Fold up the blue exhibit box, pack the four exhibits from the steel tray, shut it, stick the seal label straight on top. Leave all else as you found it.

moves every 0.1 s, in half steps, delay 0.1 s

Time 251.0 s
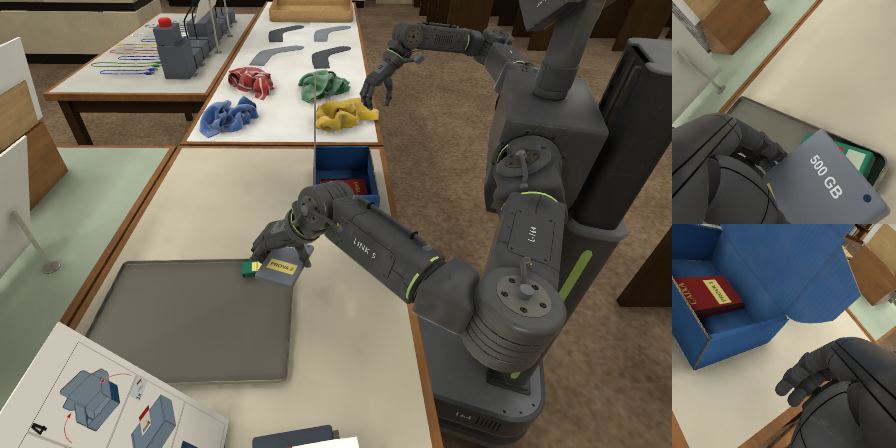C541 R531623533505600493410501456045t513511604i518568605m503568605r489569602l477570592e620592567 L476635387503600508590501456071t513507604i517422607m503423606r490423602l476412586e549595320

L560482537500572500500t497481503m501511499
L561484538500572500500
L566484543501572499500
L568484548501570499500
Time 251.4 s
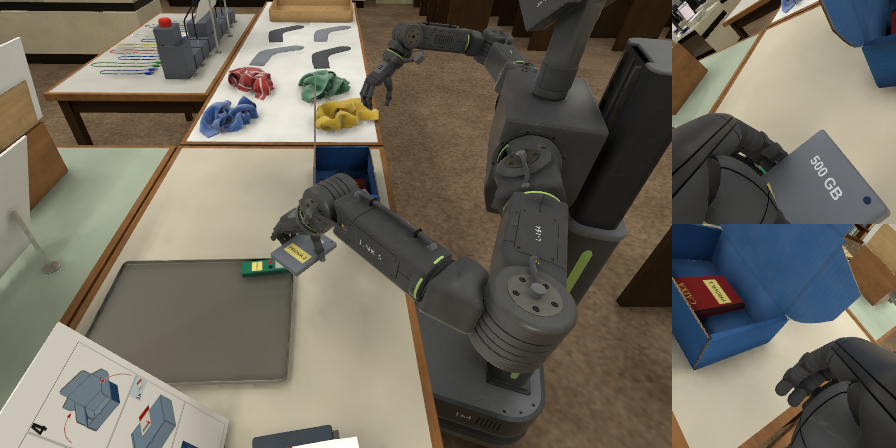C541 R531623533505600493410501456045t513511604i518568605m503568605r489569602l477570592e619592567 L485633393505600506566501425072t512507604i517422607m504423606r490423602l476412586e550595320

L576484560501570499500
L586486573501570499500
L591490587501566499500
L597492601501558499500t500481503i500504500
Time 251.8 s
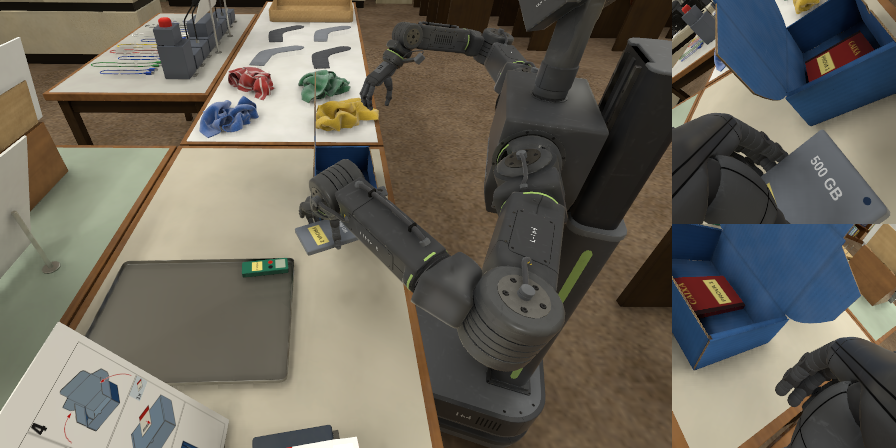C541 R531623533505600493410501456045t513511604i518568605m503568605r489569602l477570592e619592567 L498631404508600504533501406072t512507604i517422607m504423606r490423602l476412586e546597322

L589496617500548500500e423532546
L578498631500536500500
L553498643500526500500
L526498652501518499500
